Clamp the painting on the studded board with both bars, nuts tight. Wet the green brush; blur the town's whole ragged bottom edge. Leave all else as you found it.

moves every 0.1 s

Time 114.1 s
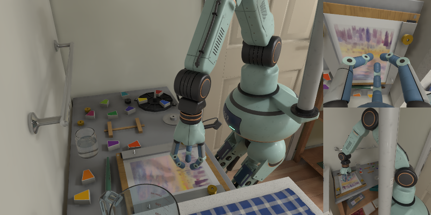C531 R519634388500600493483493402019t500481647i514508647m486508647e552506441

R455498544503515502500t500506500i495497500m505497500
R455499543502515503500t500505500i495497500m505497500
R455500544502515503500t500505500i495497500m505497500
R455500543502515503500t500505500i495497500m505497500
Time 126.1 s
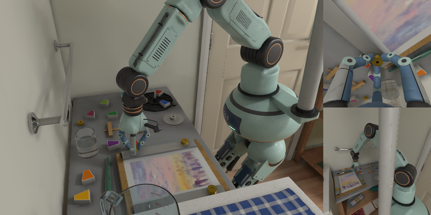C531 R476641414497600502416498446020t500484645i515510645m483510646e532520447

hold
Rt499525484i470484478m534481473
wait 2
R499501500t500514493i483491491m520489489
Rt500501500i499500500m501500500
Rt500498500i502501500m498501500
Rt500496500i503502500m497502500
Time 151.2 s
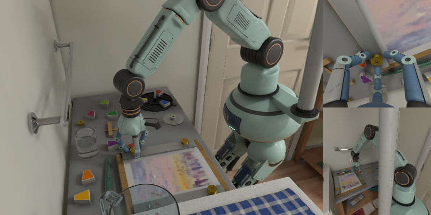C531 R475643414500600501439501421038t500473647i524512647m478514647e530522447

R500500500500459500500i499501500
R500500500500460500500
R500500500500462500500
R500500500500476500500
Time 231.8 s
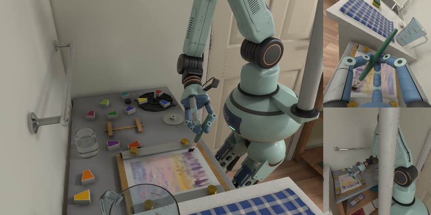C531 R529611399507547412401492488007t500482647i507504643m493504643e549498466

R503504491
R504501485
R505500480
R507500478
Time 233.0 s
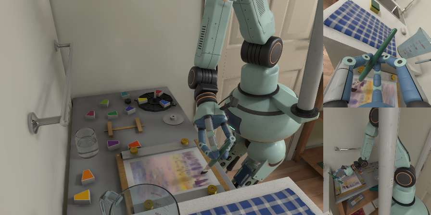C531 R536612372507547412401492488007t500482647i507504643m493504643e552501451

R507500477
R507499477
R507499479
R505500483
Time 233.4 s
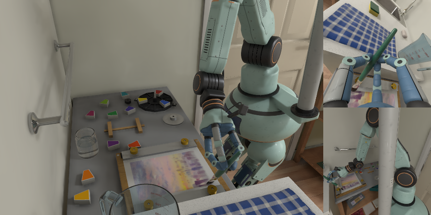C531 R539612363507547412401492488007t500482647i507504643m493504643e554502446

R503500491
R501500498
R500500508
R499500515
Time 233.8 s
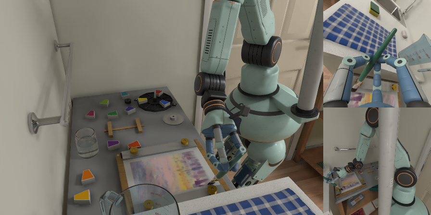C531 R540612362507547412401492488007t500482647i507504643m493504643e554502446

R497500520
R495502523
R493501524
R493500524
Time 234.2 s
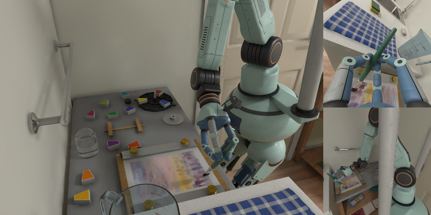C531 R538612371507547412401492488007t500482647i507504643m493504643e553501450

R493500524
R493500523
R493501524
R493500523
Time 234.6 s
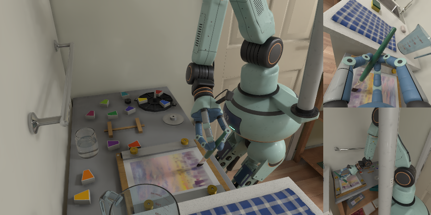C531 R535612383507547412401492488007t500482647i508504643m494504643e551500456

R493500523
R493501524
R493501524
R493501523
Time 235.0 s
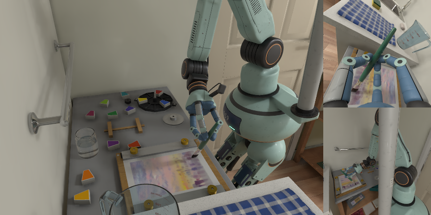C531 R532612393507547412401492488007t500482647i508504643m494505643e549499461

R494500521
R495500517
R497501510
hold
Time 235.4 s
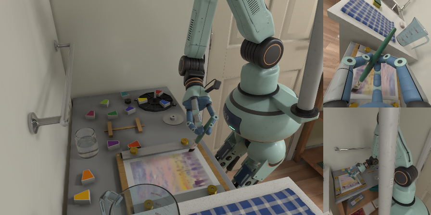C531 R530612399507547412401492488007t500482647i508504643m494504643e548499465

hold
hold
R500499492
R501499484
R503500479
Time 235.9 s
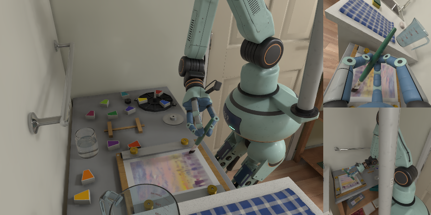C531 R530612396507547412401492488007t500482647i508504643m494504643e548499463

R506500477
R507500476
R507500476
R507500477
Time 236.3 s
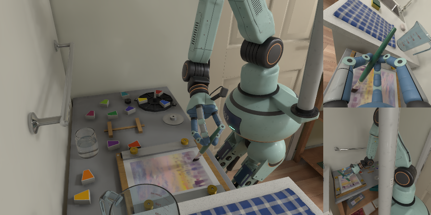C531 R532612387507547412401492488007t500482647i508504643m494504643e550500458

R507500477
R506500476
R507499476
R507500476
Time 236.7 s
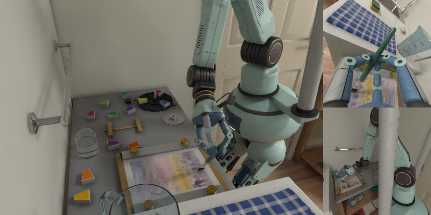C531 R535612376507547412401492488007t500482647i508504643m494504643e552501452

R507500477
R507500477
R507499477
R506500479
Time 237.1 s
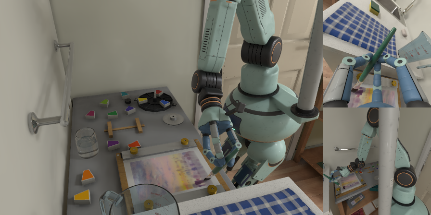C531 R538612366507547412401492488007t500482647i508504643m494504643e554502447

R505500483
R503500490
R501499498
R499500508
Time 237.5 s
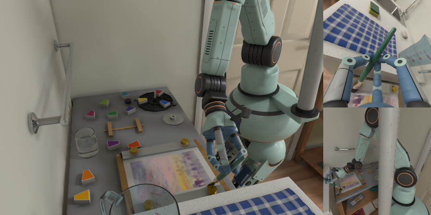C531 R540612360507547412401492488007t500482647i508504643m494504643e554503445

R498500515
R496500520
R494501523
R493501524
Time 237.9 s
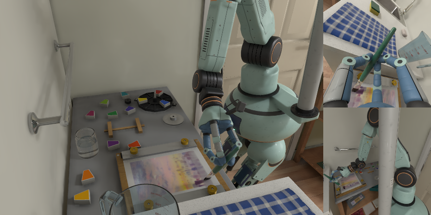C531 R538612368507547412401492488007t500482647i508504643m494505643e553502449

R493500524
R493500523
R493501523
R493501524
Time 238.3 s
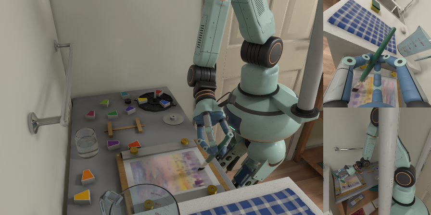C531 R535612378507547412401492488007t500482647i508504643m494505643e551500454

R493500524
R493500523
R493501523
R493501523
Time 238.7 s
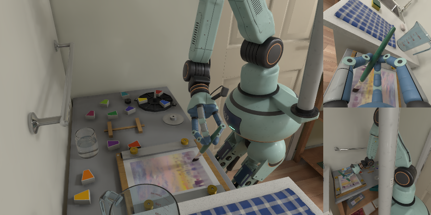C531 R533612387507547412401492488007t500482647i508504643m494505643e549500459

R493500523i498490496m500490497
R494500521
R495501517
R497501510
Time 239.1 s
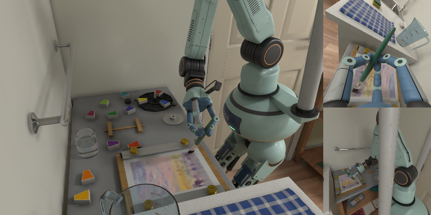C531 R530612397507547412401492488007t500482647i508504643m494505643e548499464

R499499503
R500494500
R500489499
R500485500
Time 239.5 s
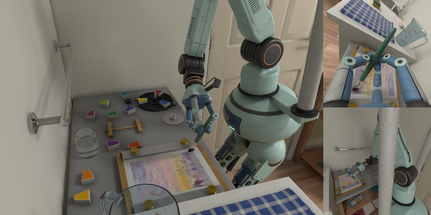C531 R530610398507547412401492488007t500482647i507504643m493505643e550498466

R501486500
R500492500
hold
hold
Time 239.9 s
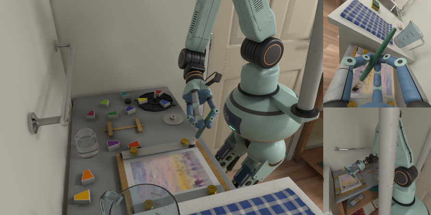C531 R530606399507547412401492488007t500482647i507504643m493505643e554495467

R500500500
hold
hold
R501504502
R502509504
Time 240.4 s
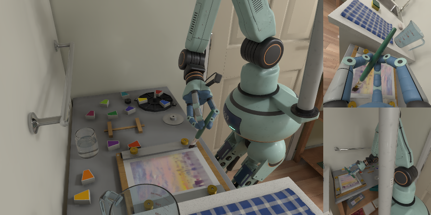C531 R530607399507547412401492488007t500482647i507504643m493505643e553496467

R502511505501501500500
R503510505
R503508504
R502506501
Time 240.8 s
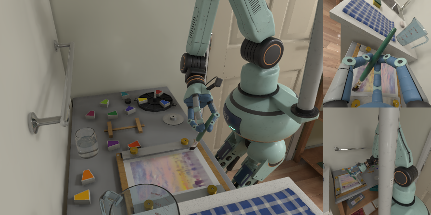C531 R531611401506547412401492489007t500482647i507504643m493505643e550498466

R503504494
R504502486
R506500480
R507500477
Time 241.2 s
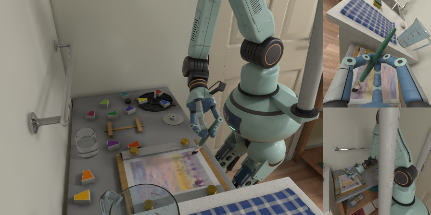C531 R533612396506548412401492489007t500482647i507504643m493505643e550498463

R507500476
R506500476499500500500
R506499477
R507499477
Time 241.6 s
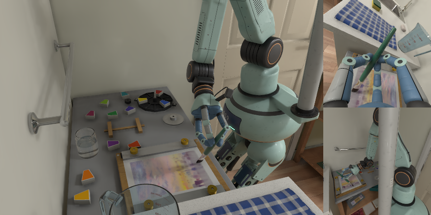C531 R535612385506547412401492489007t500482647i507504643m493505643e551499458

R507500477
R507500476
R507500476
R507500477
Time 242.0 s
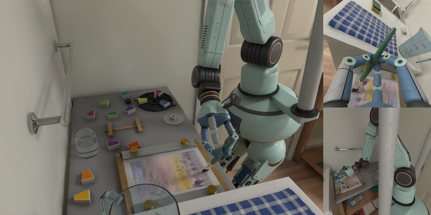C531 R539612373506547412401492489007t500482647i507504643m493505643e553500452

R506500477
R507500477
R506500479
R505500483
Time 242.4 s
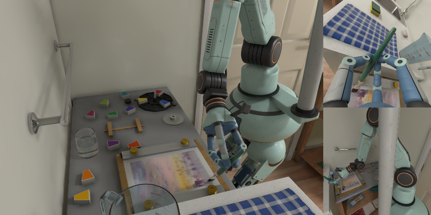C531 R541612364506547412401492489007t500482647i507504643m493505643e555502447

R502500491
R501500499
R498499507
R496500515
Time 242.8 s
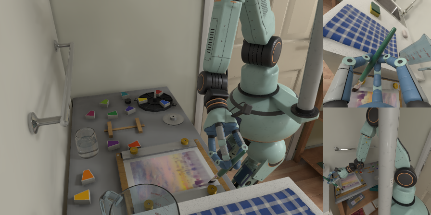C531 R541612364506547412401492489007t500482647i507504643m493505643e555502446

R495500520
R494500522
R494500523
R493500524
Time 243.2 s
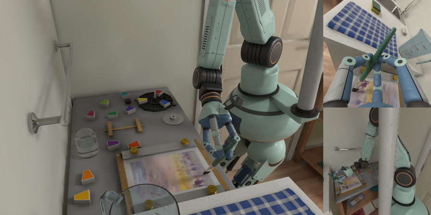C531 R539612374506547412401492489007t500482647i508504643m493505643e553500451

R493500524
R493501523
R493501523
R493500523
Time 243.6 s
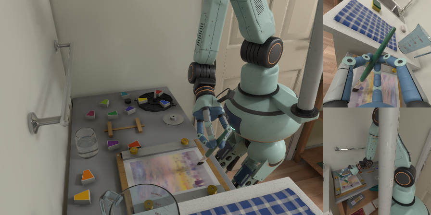C531 R536612385506547412401492489007t500482647i508504643m493505643e552499456

R493500524
R494501524
R493501523
R493500522
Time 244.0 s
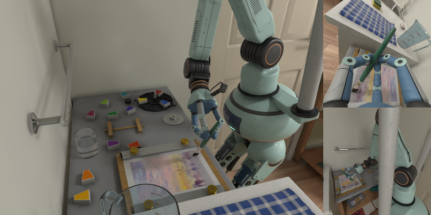C531 R533612395506547412401492489007t500482647i508504643m494505643e550499462

R494500521
R496501517
R497500510
R499499503
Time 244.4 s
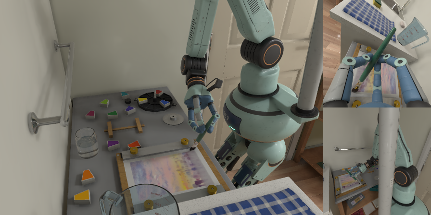C531 R532612401506547412401492489007t500482647i507504643m493505643e549499466

R500494500
R500488499
R500486499
R500486500
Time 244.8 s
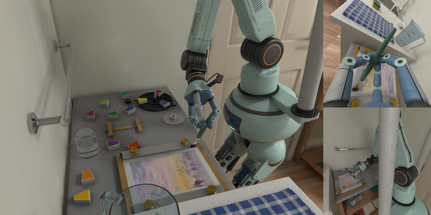C531 R532608401506547412401492489007t500482647i507504643m493505643e553496467

R500492500
R500497500
hold
hold
R499494500501499502500
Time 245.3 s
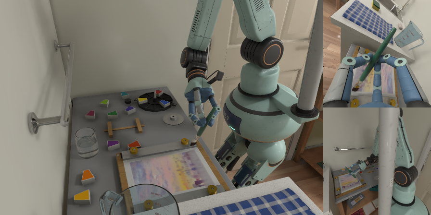C531 R532606401506547412401492489007t500482647i507504643m493505643e555494468

R497487500501498504500
R492488499503495509500
R487493498505492515500
R482496497506488519500
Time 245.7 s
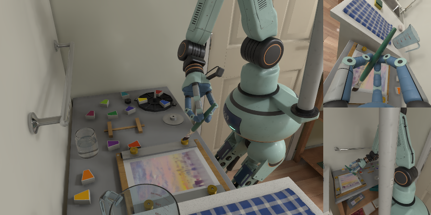C531 R529602401506551414403483483007t500482647i507504643m493505643e561491470

R479497497507486522500
R477499497507485523500
R477499497507484523500
R478500497508483522500
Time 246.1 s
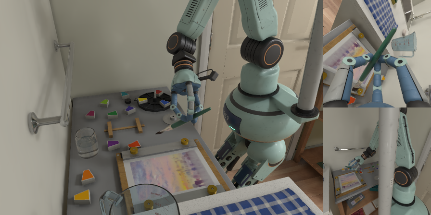C531 R518601400506562422423453457007t500482647i507504643m493505643e561491470

R478500497508483521500
R478501497508482521500
R478502497508481520500
R478502497508481519500
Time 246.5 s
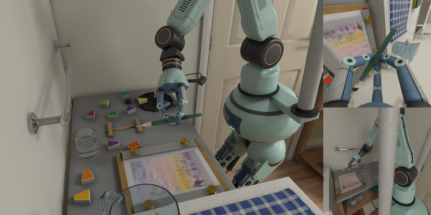C531 R508602399505573432456441433007t500482647i507504643m493505643e559493468

R478503497507480519500
R478503497508479519500
R478504497508479517500
R478504497508478516500
